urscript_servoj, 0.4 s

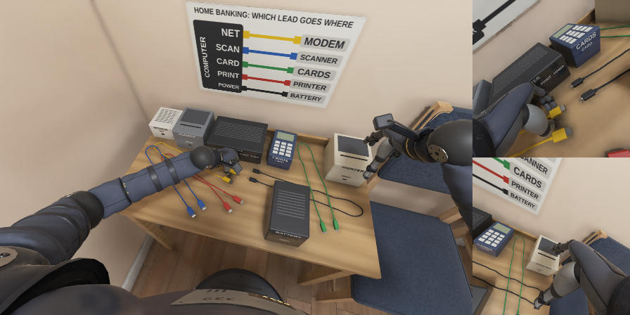R joints 20 48 -12 129 37 -95 52, 482 -289 250, 3 13 -99, 96 -26 0, 96, tips 15 -12 123, 23 106 124, 6 106 125, -10 41 66, -21 39 60. L joints 32 32 -59 93 -154 52 -137, 531 89 15, -4 -13 -99, -96 28 0, 19, tips 15 -30 124, 23 -64 125, 6 -64 125, -10 -40 66, -21 -39 59. Torso joints 743. Base. Head 9 54. Camera 122 11 684, 58 9 -81, 15 -99 0
servoj([0.3521, 0.8434, -0.2039, 2.2456, 0.6513, -1.6586, 0.9020]) # right
rq_move(0) # right
set_thumb([0.015, -0.012, 0.123]) # right
set_index([0.023, 0.106, 0.124]) # right
set_middle([0.006, 0.106, 0.125]) # right
set_ring([-0.010, 0.041, 0.066]) # right
set_little([-0.021, 0.039, 0.060]) # right
servoj([0.5576, 0.5542, -1.0318, 1.6272, -2.6948, 0.9038, -2.3962]) # left
rq_move(205) # left
set_thumb([0.015, -0.030, 0.124]) # left
set_index([0.023, -0.064, 0.125]) # left
set_middle([0.006, -0.064, 0.125]) # left
set_ring([-0.010, -0.040, 0.066]) # left
set_little([-0.021, -0.039, 0.059]) # left
set_torso([0.743])
set_base([0.000, 0.000, 0.0000])
set_head([0.1499, 0.9500])

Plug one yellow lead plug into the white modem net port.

set_middle([0.005, 0.106, 0.125]) # right
set_little([-0.020, 0.038, 0.061]) # right
servoj([0.5623, 0.5536, -1.0332, 1.6235, -2.6817, 0.9075, -2.4003]) # left
rq_move(255) # left
set_thumb([0.018, -0.059, 0.113]) # left
set_index([0.021, -0.050, 0.121]) # left
set_middle([0.005, -0.050, 0.120]) # left
set_ring([-0.010, -0.040, 0.061]) # left
set_little([-0.020, -0.039, 0.055]) # left
set_base([0.000, 0.000, 0.0005])
set_head([0.1483, 0.9499])
